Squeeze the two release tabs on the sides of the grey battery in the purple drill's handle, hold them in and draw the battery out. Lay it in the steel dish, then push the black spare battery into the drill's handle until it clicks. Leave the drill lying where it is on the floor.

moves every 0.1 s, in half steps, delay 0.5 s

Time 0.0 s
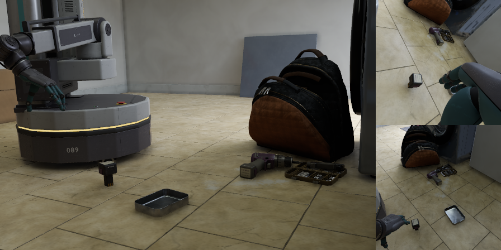C509 R383541583501600500600499506093t515490622i521603619m504605623r487605619l472601598e361487602

hold
Rm500499500
Ri498500500m500485501r500493502l500498501
Ri496500500m500461494r500464501l501481507
Ri495500500m501442477r501442485l504457503
Rm502448466r503439464l509439482
Rm502470470r504461461l509451468
Ri499500500m501489483r503483472l507474470
Rm501497493r501495487l503492484
Rr500498494l502498494
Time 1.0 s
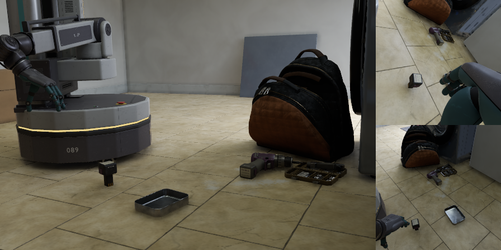C509 R383541583501600500600499506086t515490622i519603619m504578622r487584623l472591603e361487602

R510500502t500504500i500497501l501499497
R524504504497502501500t500508500i500494502r500500498l501500498
R551510507496506500500t500510500i500491503
R580516512494508499500t500511500i499490503
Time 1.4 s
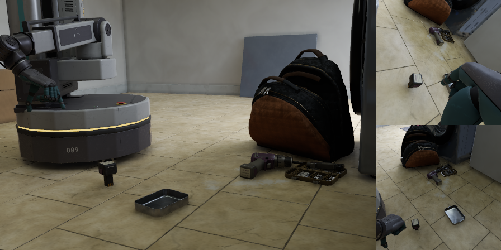C509 R383541583501600500600499506065t515490622i516603619m506537588r491532582l481534575e361487602

R600518514491508501500t500506500i500495501r500500499
R610520516489510500500t500517500i500485502m500498496r500499496l501500497
R612522517489510500500t500501500i500499500m499500500r500500499l501500500
R612522517489510500500t500504500i500494501
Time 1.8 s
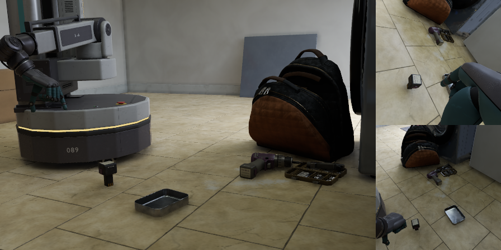C509 R388542584501600499600500504055t515497622i516598620m506536587r491531578l481532571e366488604

R612522517489510500500t500494499i500505499m500501502r500500502
R612522517489510500500t500497500r500500501
R612522517489510500500
R614522518489510500500
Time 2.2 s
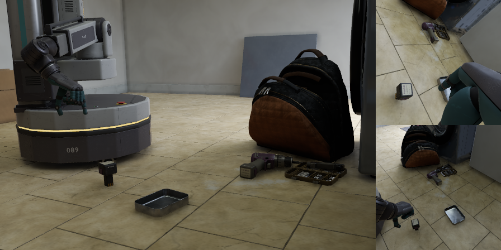C509 R410547587499600493600500497035t515510622i516585623m506535585r491531576l482532569e384491612

R615522516491510501500
R615522516491510501500
R615522516489510500500
R614522518489510500500
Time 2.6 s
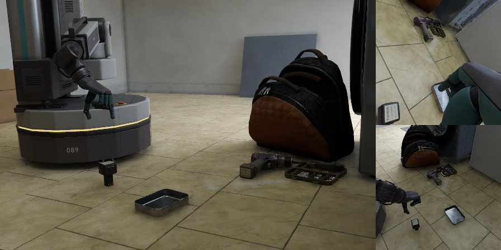C509 R433552590498599486599501490043t515505622i515590622m506536587r491531578l482532570e403495620

R617522517489510500500
R617522517491510501500
R615522516491510501500
R615522516491510501500
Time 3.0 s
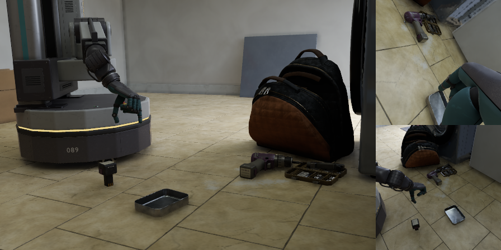C509 R456556593495598480598502483043t515505622i515590622m506536587r491531578l482532570e423498627

R615522516491510501500
R615524516490510502500
R615524516490510502500
R615522516490510502500
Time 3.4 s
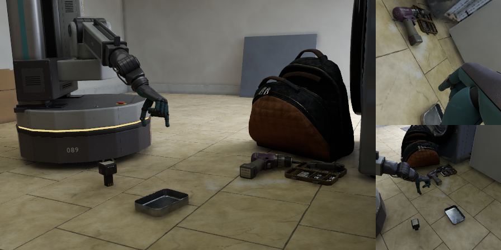C509 R479561597492596475597502475043t515505622i515590622m506536587r491531578l482532570e443503633

R615522516491510501500
R615522516491510501500
R615524516490510502500
R614524518492510503500
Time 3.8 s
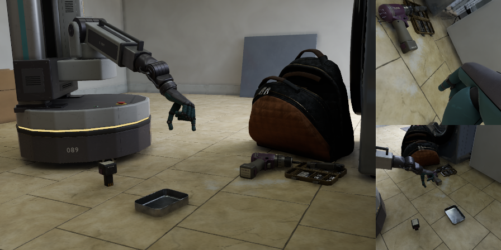C509 R499566600488595470595502469043t515505622i515590622m506536587r491531578l482532570e459507637

R612522517492510503500
R613522515492510503500
R611522515492510503500
R607522515492510503500
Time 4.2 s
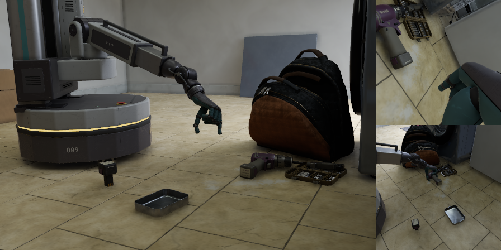C509 R526571604483592465592502461043t515505622i515590622m506536587r491531578l482532570e489514643

R586518513495508502500
R560512508495504502500
R533506505497502501500
hold
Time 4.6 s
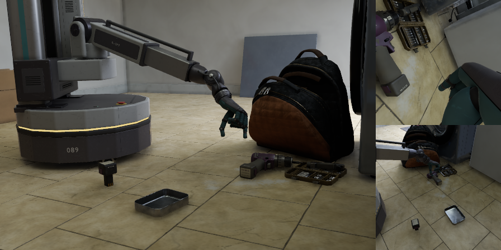C509 R546575607478590461589503454043t515505622i515590622m506536587r491531578l482532570e507518647

R502500501
R500500500
hold
R500506500
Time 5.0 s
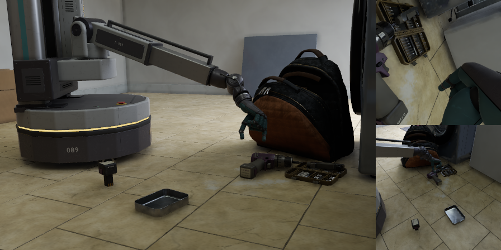C509 R562578609474587459587503450043t515505622i515590622m506536587r491531578l482532570e527523650

R500520500e500520500
R500536500e500536500
R500548500e498550499
R500552500e500552500
R500554500e500554500
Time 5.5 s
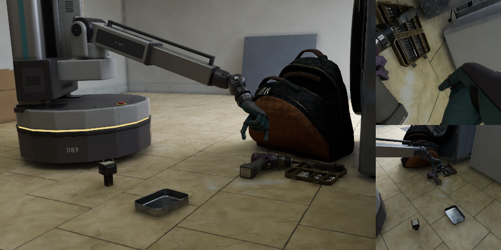C509 R563579609474587459586502450043t515505622i515590622m506536587r491531578l482532570e529524651

R500546500e500546500
R500532500e498536499
R500516500
hold
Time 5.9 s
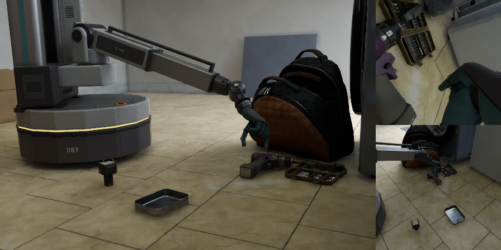C509 R563588609474587459586502450043t515505622i515590622m506536587r491531578l482532570e529533650

hold
hold
hold
R481520498500498500500
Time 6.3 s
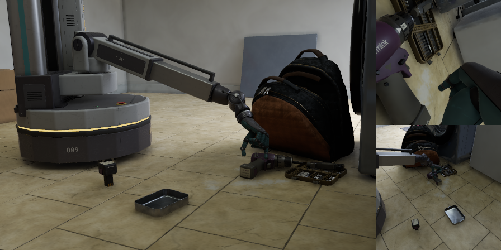C509 R563596609474587459586502450043t515505622i515590622m506536587r491531578l482532570e529540650

R467538497500496500500
R471548496
R488546497
R499540497
R500534500t500502499i500498500
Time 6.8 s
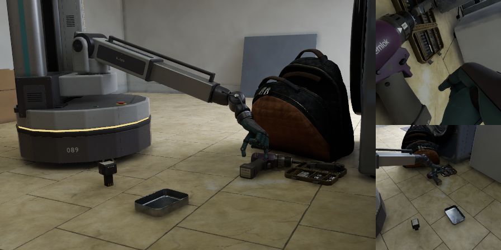C509 R563596609474587459586502450043t515505622i515590622m506536587r491531578l482532570e529540650

R500528500t500505500i500496501r500500499
R502524501t500501500i500499500r500501500
R500524500t500501500i500499500r499500500
R498524499499500502500t500499500i500501500r499500500
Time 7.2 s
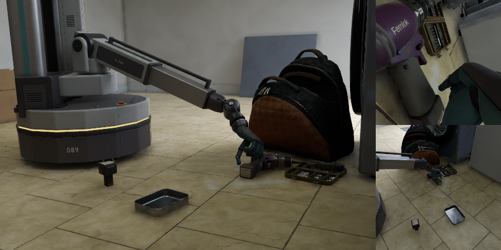C509 R558604608475587459587502451043t515505622i515590622m506536587r491531578l482532570e524547650

R494520498495500507500t500499500r500499500
R494520498490500509500m499501503
Rm499501504r500500499
R494518498498502506500
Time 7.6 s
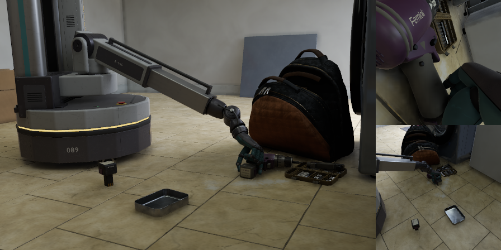C509 R558610608475587459587502451039t515508622i516587623m506536586r492531578l482532570e525553650

Rm499502505
hold
Rt500501500i500499500m500501504
Rt500504500i500495501m500501503
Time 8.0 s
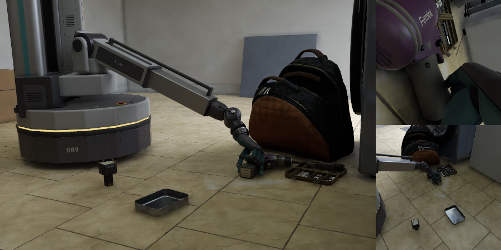C509 R558611608473584453588501452040t515507622i516589622m507536584r491531579l482532570e526555652

hold
Ri500494500
Ri500499500
hold
Rt500502500
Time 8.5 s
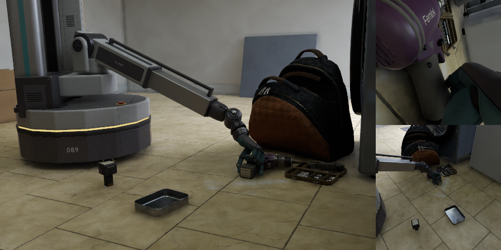C509 R558611608473584453587501451040t515507622i516588622m507536584r491531578l482532570e526555652

Rt500503500
Rt500502500i500494500m499500502
Rt500511499i500484500m500499500r500499497l501500498
Rt502523496i502473497m500498496r500499496l501499496
Rt502531493i503468494m500498496l502499496
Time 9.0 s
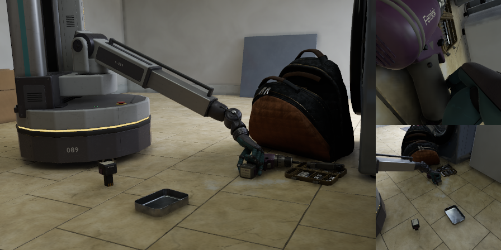C509 R558611608473584453587501451035t515510622i516584623m507536584r491531578l482532570e526556652

R494518498500500504500m500498496r500499496l502500496
R494518499497500507500t502533491i504468492m500499496r500499496l502500496
R494520499492500509500t502533490m500499496r500499496l501500496
R496520500487498510500m499499496r500499496l501499496
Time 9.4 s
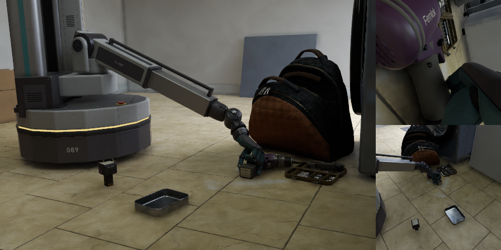C509 R559611608473584453587501451028t515513622i515576623m507535583r491531576l482532568e526556652

R495520502487498510500m499499496r500499496l500499496
R496520500487498510500m499499496r500499496
R496520500487498510500m499499496r500499496l500500498
Rr500500496l501501498
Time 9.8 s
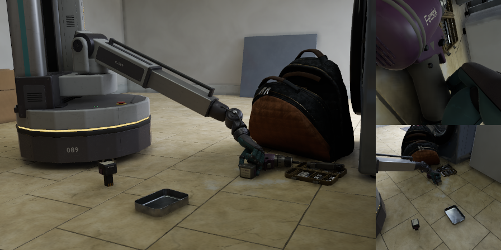C509 R558611608471582452587502451026t516514622i516575623m507535579r491530573l483531563e527556652

hold
Rr500500496
hold
R494520499496496505500
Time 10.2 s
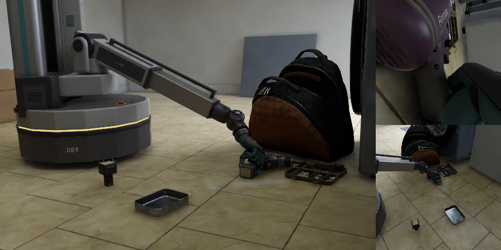C509 R558611608467576444587502450027t517514622i517575623m507536575r491528568l483530559e529558656

R495520502492496508500
R495522502489496511500
hold
R496518500
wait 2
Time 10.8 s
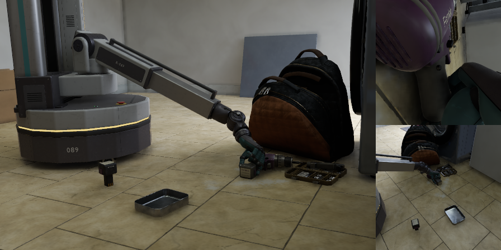C509 R558611608466575443587502450027t517514622i517575623m507536575r492528565l484531556e530559657

R497514501t500525494i501476495m499498498r500501497
R498508499t499519496i500482497
R498502499t499515497i500487498l500500501
R498494499t499512498i501490499
R497490497504498500500t498510498i500492499m500499498
R496490494514498493500t497508499i500493500m500498498r500500499
R494492493521500487500t497506499i500494500m500498500r500501500l501500503
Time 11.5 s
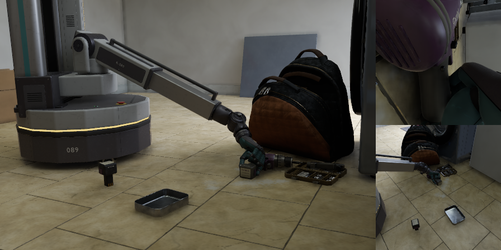C509 R558611608464572441587502450027t517514622i516575623m507536574r492528565l484531556e530560657

R496492494524500484500t497505499i500495500m500499502r500501502l501500504
R497494497517500490500t498505499m500500504r500500503l500500505
Rm500501504r499500503l500500505
Rt498503499i500495499m500501504r499500502l500500505
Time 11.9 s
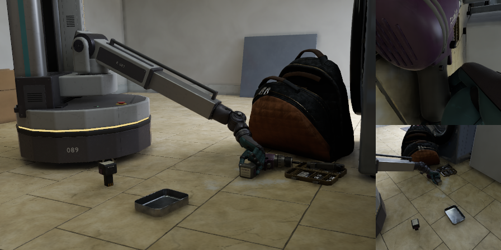C509 R558610608465574443587503451027t518513622i516576623m507534573r492529564l483531556e529557655

Ri500496500m500501503r500500502
R498498495500502500500t499505499i501493499m500501503r500500501l500501503
R478500469503506499500t499509499i501488499m500500501r500500499l501500501
R459500443503510497500t499512498i501485498m500499496r500500496l501500498
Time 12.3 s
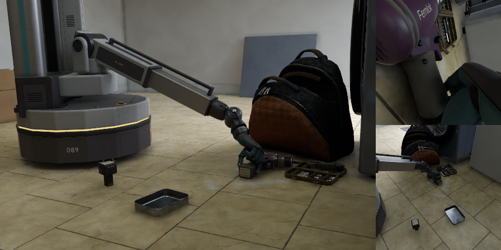C509 R558610607471584453587503451027t516513622i515577623m507533575r492529568l483531560e526554651

R452502434503508497500t498513498r500499496l501500496
R460502446t499513498m500499496r500499496
R477500468i501487499m500499496r500499496l501500497
R490500487
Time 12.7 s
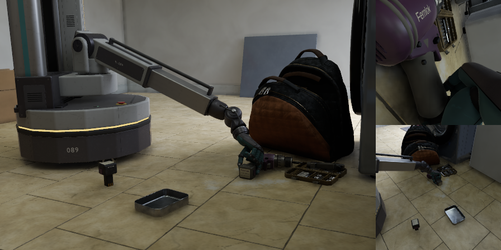C509 R557610607471584454587503451027t516514622i515577623m507534578r492530571l483531563e526554651

Rm500500496r500500497
hold
R499498502
R502488501r499500497
